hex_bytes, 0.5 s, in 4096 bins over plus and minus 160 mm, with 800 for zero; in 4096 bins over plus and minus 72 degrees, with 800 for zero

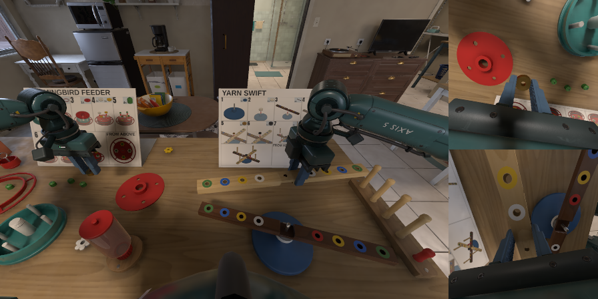R 190 338 300, 0 100 1, 13 1 -99, 31. L -402 370 350, 0 100 0, -100 0 4, 25. Base. Camera 1352, 0 64 77, 100 0 0

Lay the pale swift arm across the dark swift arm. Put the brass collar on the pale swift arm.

7FD8057FF800800800FF28714446C07F97FE7FFFFF800800800
